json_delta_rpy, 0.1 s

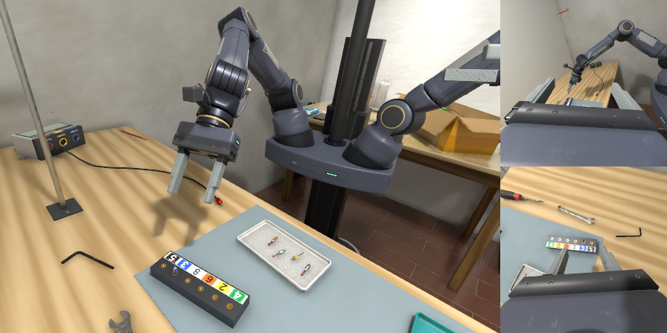R 717 -59 155, 63 15 -76, 24 -97 0, 60. L 456 280 389, 27 -96 -7, -92 -23 -32, 110. Camera 994 225 405, -77 -46 -45, -54 84 7

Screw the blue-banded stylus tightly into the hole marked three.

{"done": true}
